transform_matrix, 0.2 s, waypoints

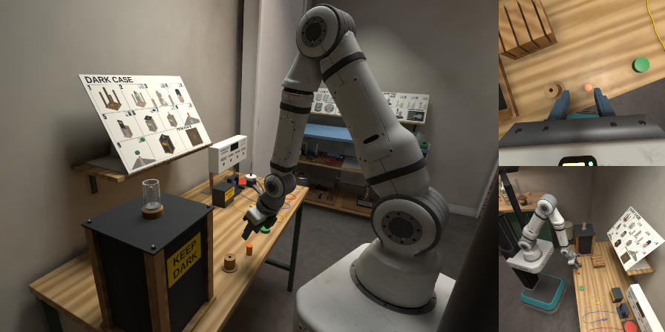R 459 59 103, 42 7 -91, 15 -99 -1, 43. Base. Camera -82 526 586, 73 -60 -34, -62 -78 4
matrix: 0.895 0.153 0.418 0.459 0.136 -0.988 0.070 0.059 0.424 -0.005 -0.906 0.103; gripper: 0.043
base: 0.000 0.000 0.000

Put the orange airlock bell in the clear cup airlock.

matrix: 0.897 0.123 0.425 0.458 0.110 -0.992 0.054 0.048 0.428 -0.002 -0.904 0.086
